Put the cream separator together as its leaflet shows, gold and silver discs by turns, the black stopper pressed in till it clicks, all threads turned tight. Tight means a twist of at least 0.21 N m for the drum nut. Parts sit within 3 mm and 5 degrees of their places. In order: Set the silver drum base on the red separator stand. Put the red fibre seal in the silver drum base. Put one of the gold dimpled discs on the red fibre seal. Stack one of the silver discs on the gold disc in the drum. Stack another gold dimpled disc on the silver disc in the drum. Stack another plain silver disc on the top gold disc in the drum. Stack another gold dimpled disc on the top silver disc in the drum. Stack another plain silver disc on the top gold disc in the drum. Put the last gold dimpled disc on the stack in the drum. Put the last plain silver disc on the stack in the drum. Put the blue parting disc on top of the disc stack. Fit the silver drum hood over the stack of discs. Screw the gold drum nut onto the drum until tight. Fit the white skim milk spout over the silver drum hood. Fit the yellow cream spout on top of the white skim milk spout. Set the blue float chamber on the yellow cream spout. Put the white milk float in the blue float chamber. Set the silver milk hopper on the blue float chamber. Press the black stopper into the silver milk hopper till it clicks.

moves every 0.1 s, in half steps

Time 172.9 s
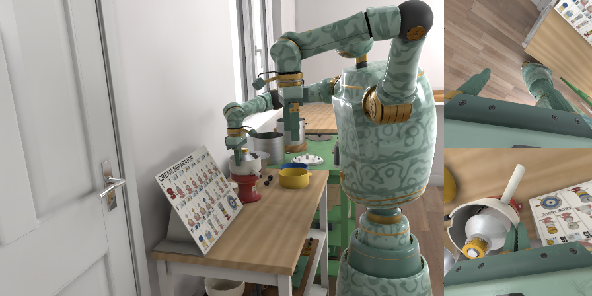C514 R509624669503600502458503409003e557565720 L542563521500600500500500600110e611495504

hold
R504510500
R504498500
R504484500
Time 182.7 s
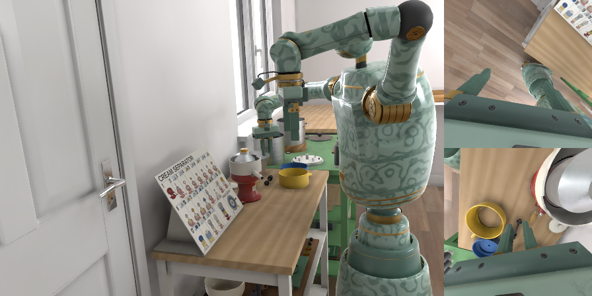C514 R543625704501600501402501481020e595562750 L542563521501600500500500600110e611495504

R538548542498538502500
R542550545500538502500
R544550545500538500500
R542552545500538500500
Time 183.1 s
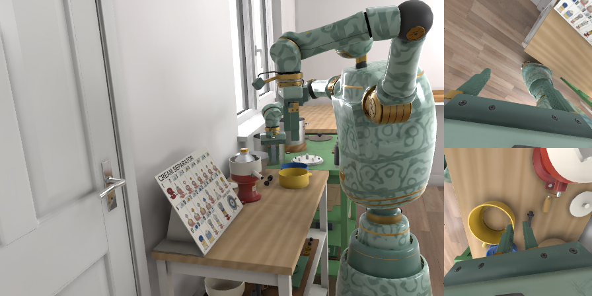C514 R552636714501600500400501510020e607561753 L542563521501600500500500600110e611495504

R538550540500536500500
R525544527500522500500
R511534511500508500500
R502518502
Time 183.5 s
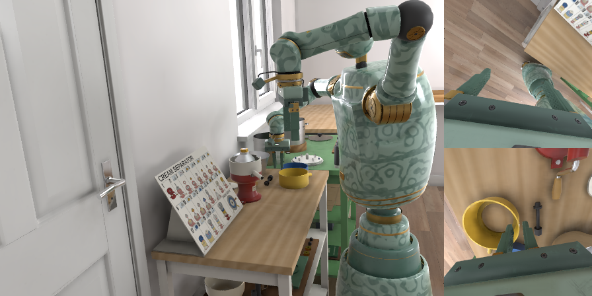C514 R556645719501600500403501523020e611560754 L542563521501600500500500600110e611495504

hold
hold
hold
R500510500
R502520500500500502500
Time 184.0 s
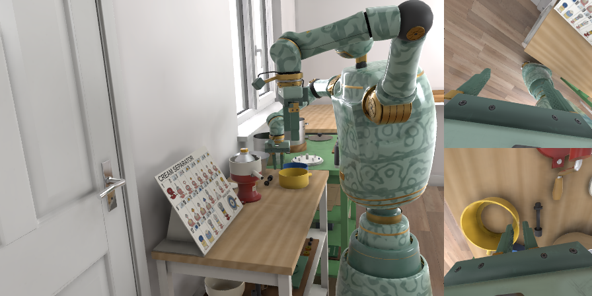C514 R556646719500600500403500523020e611560754 L542563521501600500500500600110e611495504

R502532500
R502540502
R502536502
R502524500
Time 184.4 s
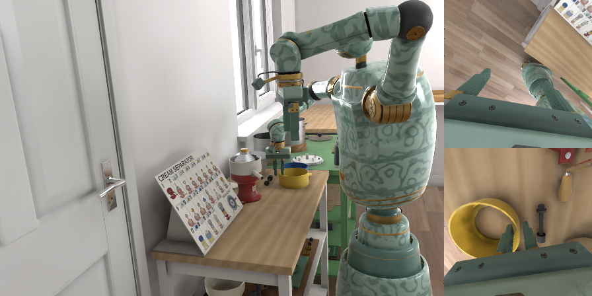C514 R556654719500600500403500523020e609563754 L542563521501600500500500600110e611495504

R502512500
hold
R500500500
R500498500500500500480
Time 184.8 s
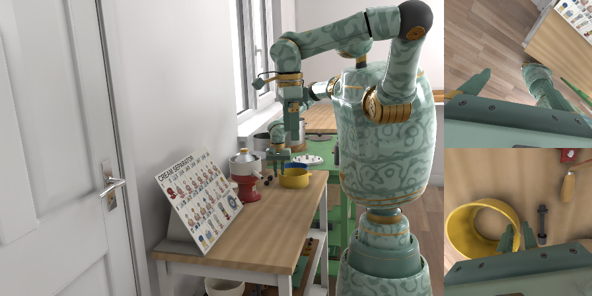C514 R557655719500600500403500523020e609564753 L542563521501600500500500600110e611495504

hold
hold
R500500500
R500498500
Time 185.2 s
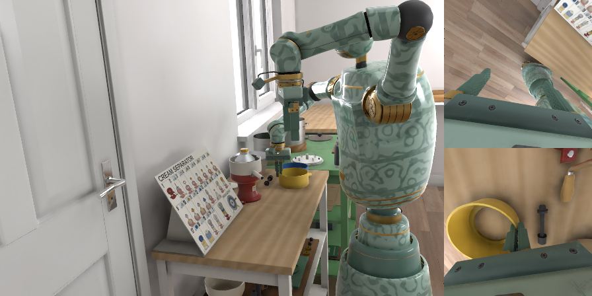C514 R557655719500600500403500523004e609564753 L542563521501600500500500600110e611495504

R500488500500500502500
R500470500
R498440500
R492416497
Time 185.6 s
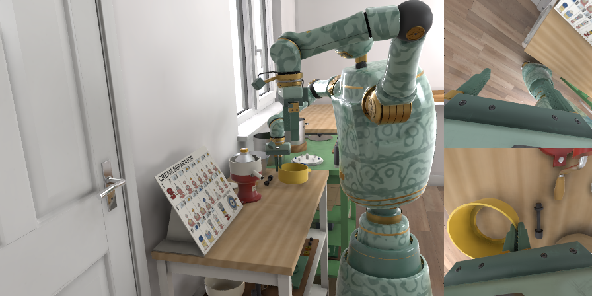C514 R556646719499600500403499523004e611561754 L542563521501600500500500600110e611495504

R481404490500504498500
R468402483500510498500
R452406477500512500500
R444412474500514500500
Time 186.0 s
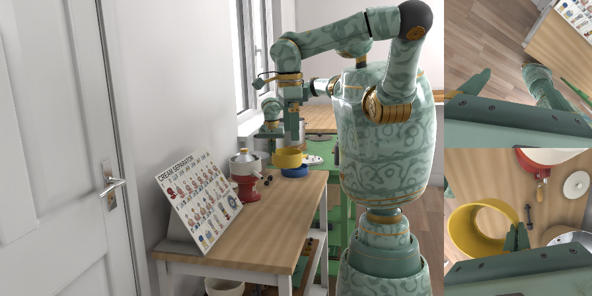C514 R550628716499600500404499529004e610558754 L542563521501600500500500600110e611495504

R441414470500514500500
R439414470500514500500
R437414469500514500500e430496481
R437418469500516500500
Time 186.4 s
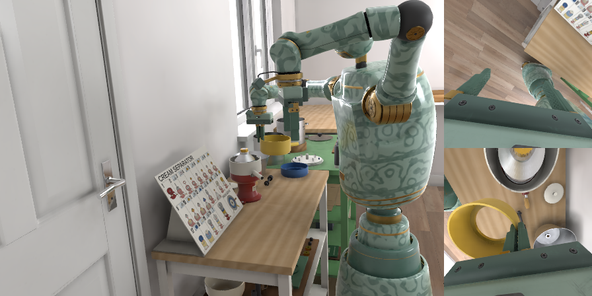C514 R537610710499600500408500539004e596560751 L542563521501600500500500600110e611495504

R433424467500514500500
R427432462500512500500
R418444459502514500500
R414460457502514500500
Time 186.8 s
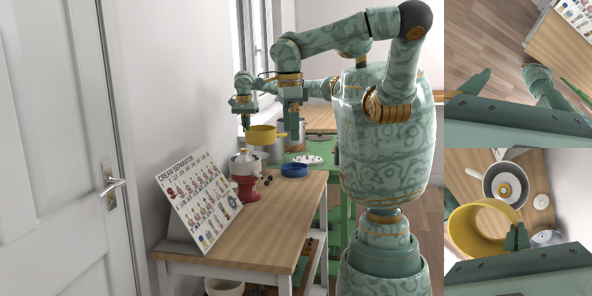C514 R521596702500600500413500548004e578556743 L542563521500600500500500600110e611495504

R412482457500514502500
R420506460500514502500
R443538472
R467562485500504502500
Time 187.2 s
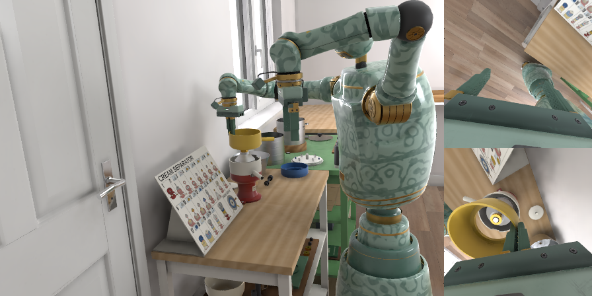C514 R504598694500600500417500556004e564557731 L542563521501600500500500600110e611495504

R486558495
R498540500
R502520500
hold
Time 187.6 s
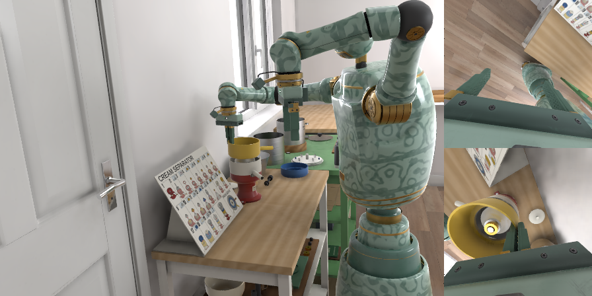C514 R503606693499600500418499557004e564562730 L542563521501600500500500600110e611495504

hold
hold
R502508500498498496500
R502516500497498494500
R502520500497500494500
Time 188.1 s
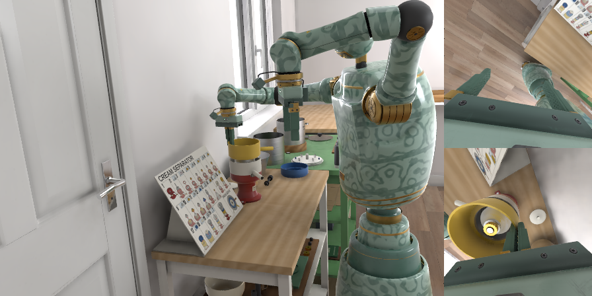C514 R503608693501600499417502556004e564563730 L542563521501600500500500600110e611495504

R502520500496500496500
R502518500
R502514500
R502508500
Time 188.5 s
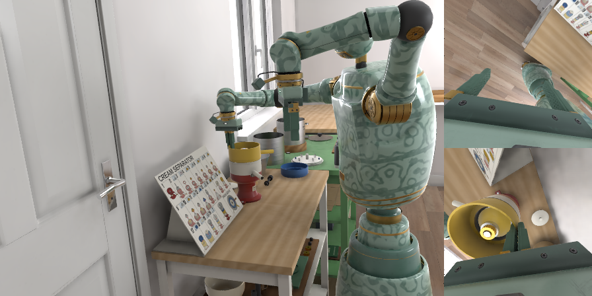C514 R503612693503600497417504556004e564565729 L542563521501600500500500600110e611495504

hold
hold
R500500498500500500516
hold
R502500500
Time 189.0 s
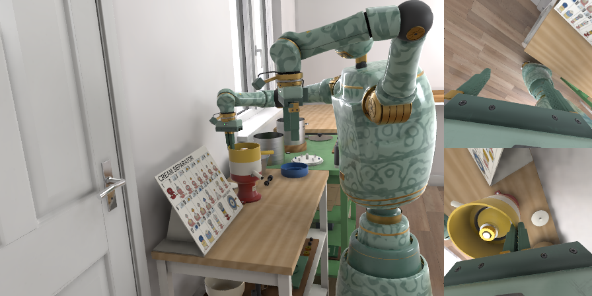C514 R503612693503600498417504556004e564565729 L542563521501600500500500600110e611495504

hold
hold
hold
hold
hold
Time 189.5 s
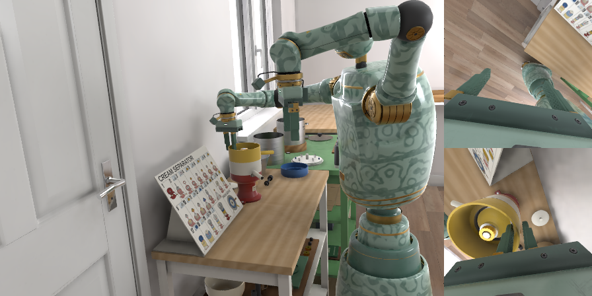C514 R503613694503600498417504556020e564565729 L542563521501600500500500600110e611495504

R500490500
R500478500
R508460503
R521442510
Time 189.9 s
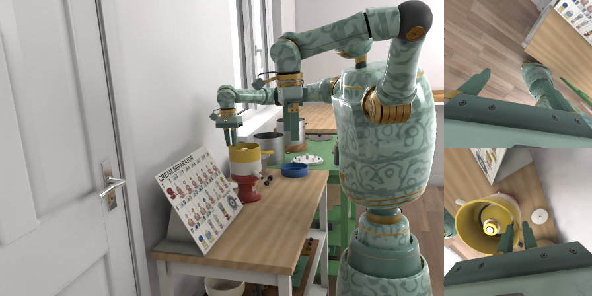C514 R503608694503600498417504556020e564563730 L542563521501600500500500600110e611495504

R542446524
R567472537
R585500549
R591520552500502500500
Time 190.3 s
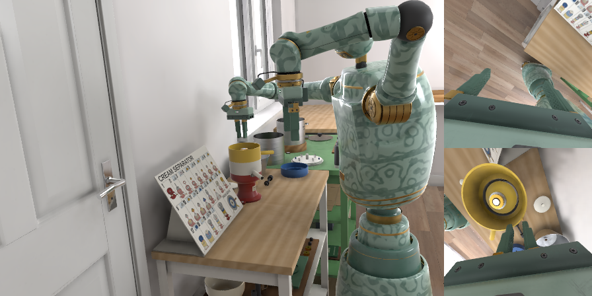C514 R518602702502600498417503556020e575560740 L542563521501600500500500600110e611495504

R591532552
R589538549
R588542547
R584546547502500500500
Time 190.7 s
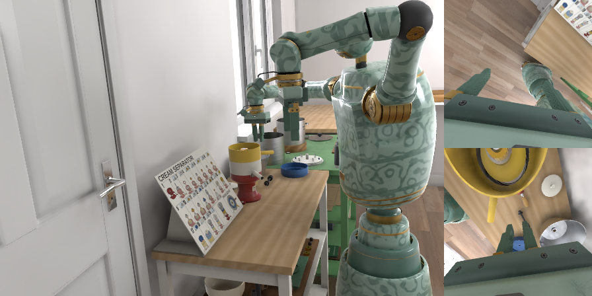C514 R537611713502600498418503557020e595561750 L542563521501600501500499600110e611495504

R584550547
R584550547500502500500
R584550547
R582548547
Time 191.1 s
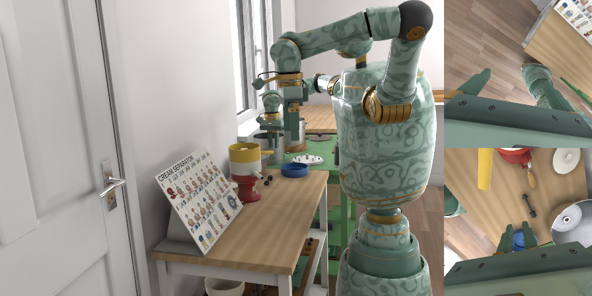C514 R555622723501600499418502557020e615554755 L542563521501600501500499600110e611495504

R582548545
R582548545e573460495
R584550547500502500500
R582550547
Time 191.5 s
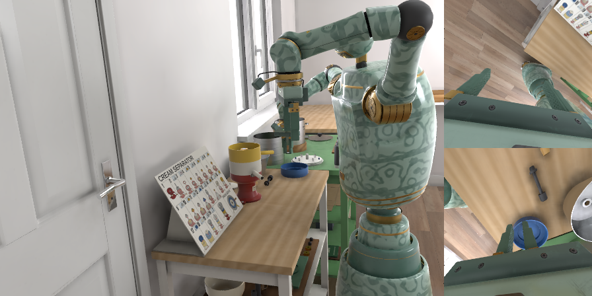C514 R572632732501600499418502558020e631545754 L542563521501600500500500600110e611495504

R584550547502502500500
R582548547
R578546542
R568542539500500502500
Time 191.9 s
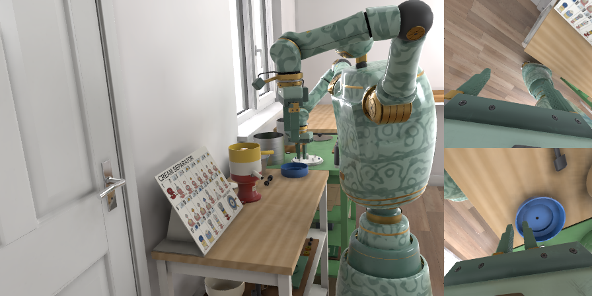C514 R589643742501600500419501558020e640539751 L542563521501600500500500600110e611495504

R549538529
R525532515
R508524505
hold
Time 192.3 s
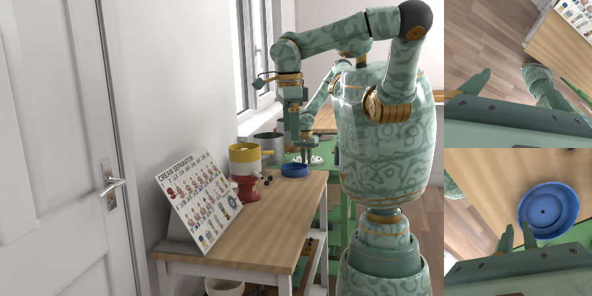C514 R594649745500600499419500558020e640539751 L542563521501600500500500600110e611495504

hold
hold
R502508500
R500520500e496516504
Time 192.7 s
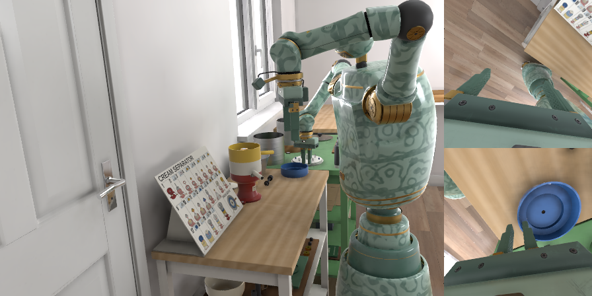C514 R594650745500600500419500558020e640540751 L542563521501600500500500600110e611495504

R500532500502500500500
R500538500
R500534500
R500524500
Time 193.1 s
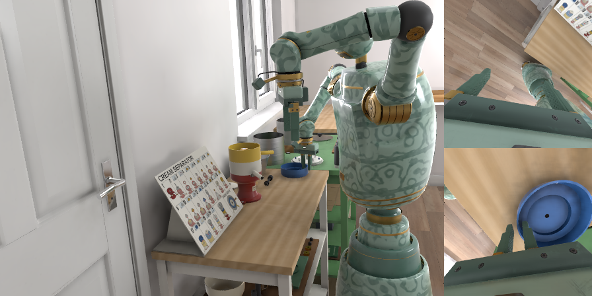C514 R594658745500600500419500558020e636544753 L542563521500600500500500600110e611496504

R500512500
hold
hold
R500498500500500500480
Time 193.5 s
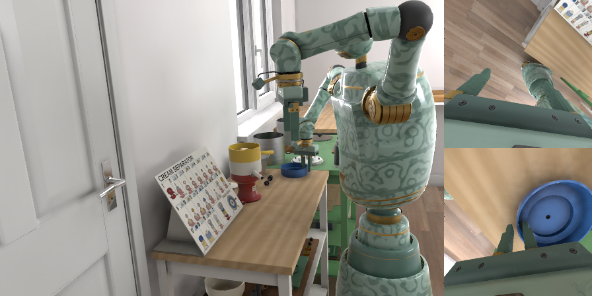C514 R594659745500600500419500558018e635545753 L542563521501600500500500600110e611496504

hold
hold
hold
R500496498
R500484498
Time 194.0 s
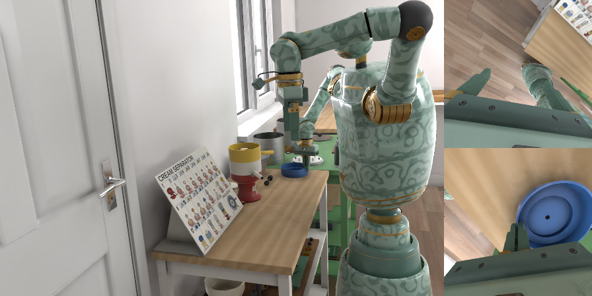C514 R594659745500600500419500558003e635545753 L542563521501600500500500600110e611496504

R496468496
R482444482500498500500
R467424464500496500500
R457416451500494500500
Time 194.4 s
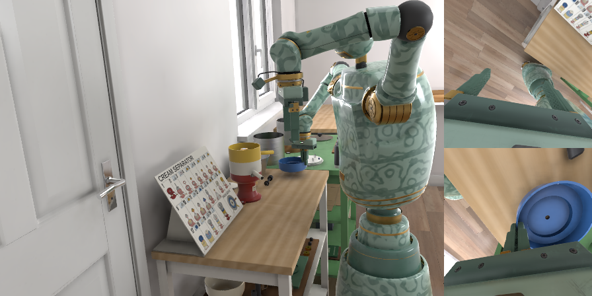C514 R591650742501600500418500557003e639541752 L542563521500600500500500600110e611495504

R451414447500492502500
R449414445500492502500
R451414445500492500500
R449414445500492500500
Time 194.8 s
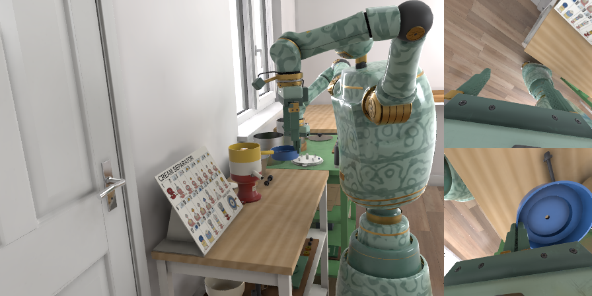C514 R580629729500600501415500552003e638539752 L542563521501600500500500600110e611495504

R449414445500492502500
R447416444500492502500
R447416444500492500500
R446418442500492500500
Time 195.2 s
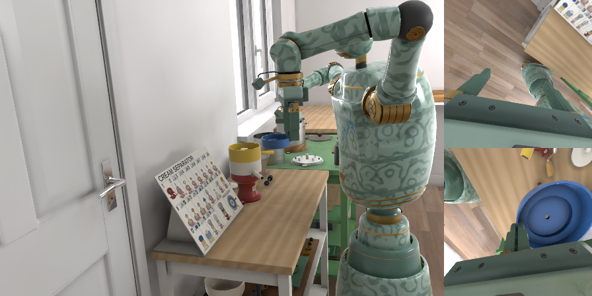C514 R569611718500600501412500548003e630544754 L542563521501600500500500600110e611495504

R442422440500492500500
R437434433500494502500
R431448427500494502500e361566482
R426464420500492502500e357552467
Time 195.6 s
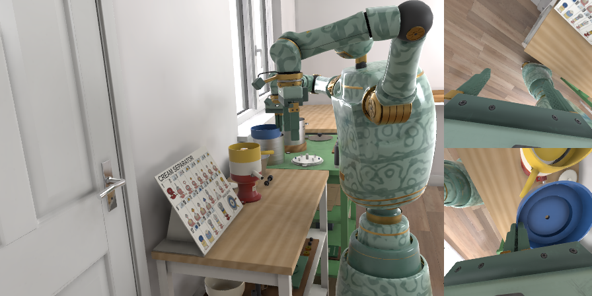C514 R556597704500600501410500544003e606557754 L542563521500600500500500600110e611495504

R422476416500492500500
R424484414500492500500
R426488416500492502500e393500443
R435492427500494504500e417488447
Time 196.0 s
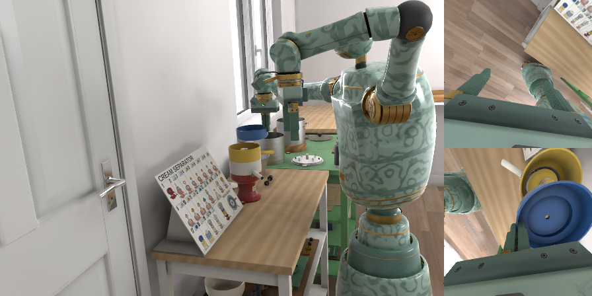C514 R540594686501600501408501538003e578561742 L542563521501600500500500600110e611495504

R448496442500494504500e442484460
R469510467e468496475
R487520487e493508493
R498516498
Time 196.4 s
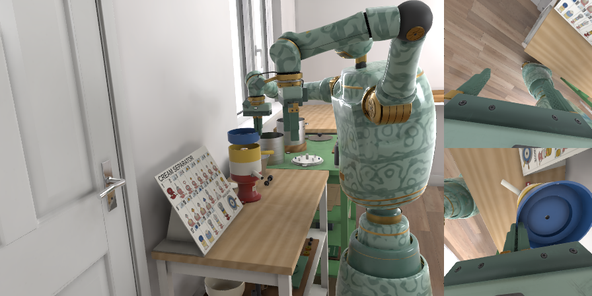C514 R532596678500600501407500536003e570560736 L542563521501600500500500600110e611495504

hold
hold
hold
R500506500
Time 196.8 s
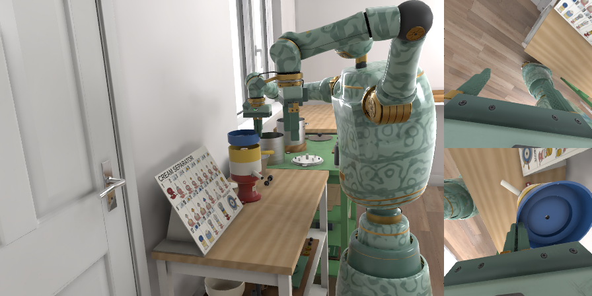C514 R532596678500600501407500536003e570560736 L542563521501600500500500600110e611495504

R500514500
R500518500
R500518500
R500516500
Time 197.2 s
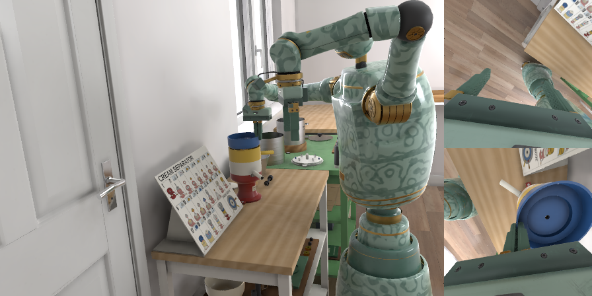C514 R532600678500600501407500536003e570562736 L542563521501600500500500600110e611495504

R500514500
hold
hold
hold
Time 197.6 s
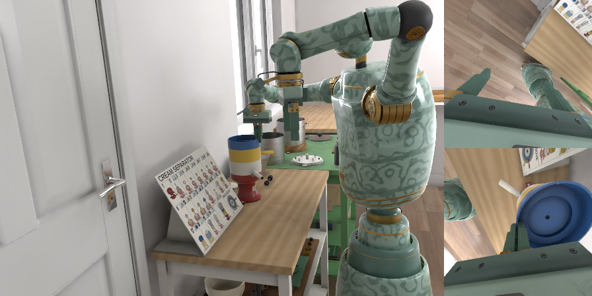C514 R532602678500600501407500536003e570564736 L542563521501600500500500600110e611495504

R502500500500500500517
hold
hold
R500498500
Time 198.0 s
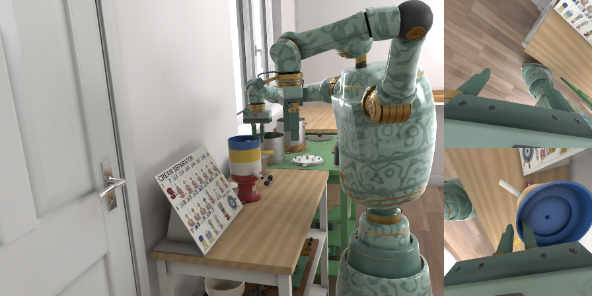C514 R532602678500600501407500536020e571564736 L542563521501600500500500600110e611495504

R500490500
R500478500
R493460509
R483444526
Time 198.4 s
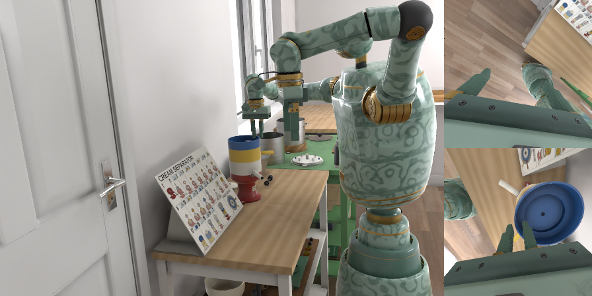C514 R531598679500600501407500536020e570561736 L542563521501600500500500600110e611495504

R467446547
R449468569
R439490582500500500510
R435500586
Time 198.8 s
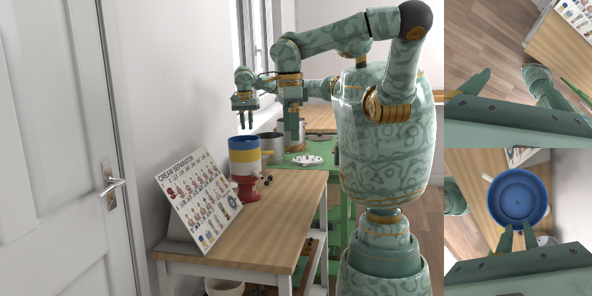C514 R521590692501600500407501536022e572555738 L542563521500600500500500600110e611495504

R437514584
R439532580
R446556571
R460580554
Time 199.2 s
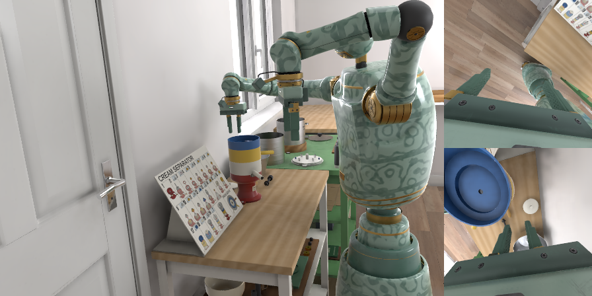C514 R508599710501600500407501536030e572556738 L542563521500600500500500600110e611495504

R470594539
R477602532500500502500
R479604526
R482606522
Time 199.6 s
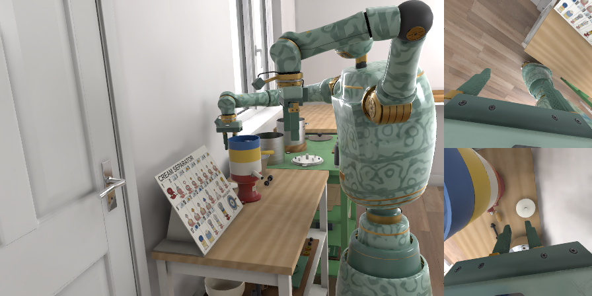C514 R502620717501600500407501536030e572565737 L542563521500600500500500600110e611495504

R484608522
R484608520
R484604520
R484598518
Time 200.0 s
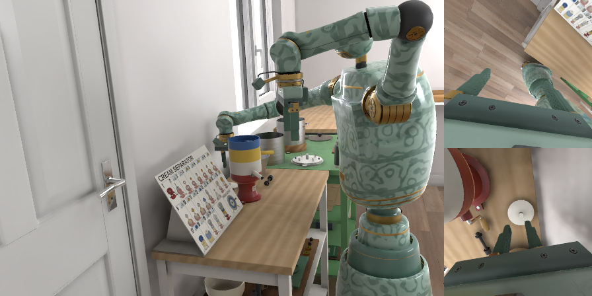C514 R499643722501600500407501536030e570575732 L542563521500600500500500600110e611495504

R489582513
R496560504
R500534500
hold
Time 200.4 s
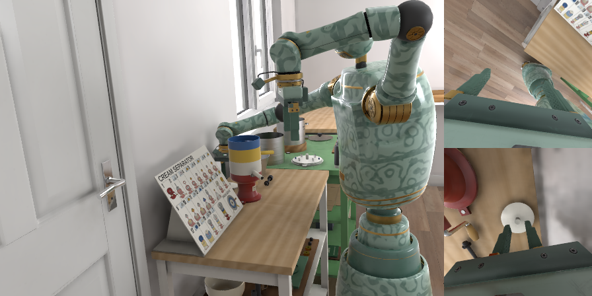C514 R498654724501600500407501536030e568581727 L542563521501600500500500600110e611495504

R500502498500500502500
R500500498
hold
R500508500
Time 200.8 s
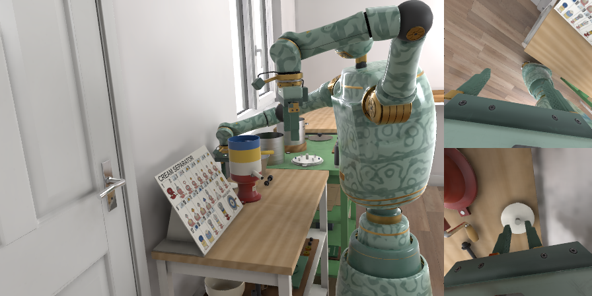C514 R498654723500600500407500536030e568581728 L542563521501600500500500600110e611495504

R502522498
R502534498
R502538498
R500530500
